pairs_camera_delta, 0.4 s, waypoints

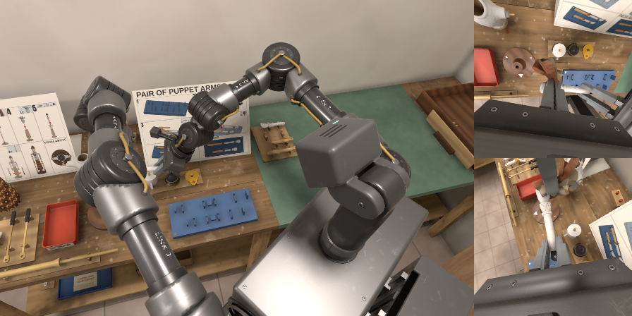R -244 34 996, -64 47 60, -8 -82 56, 14. L -337 2 968, 9 54 84, 99 -12 -3, 2. Base. Camera 1047, 5 -60 -80

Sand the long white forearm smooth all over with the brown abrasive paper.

R: position x=-1 y=+0 z=+0 rotation rx=+0.0 ry=+0.1 rz=-0.1 grip=-14 | L: position x=-1 y=-11 z=+3 rotation rx=+0.1 ry=+0.1 rz=+0.0 grip=-2 | base forward=+0 left=+0 turn_left=+0.0
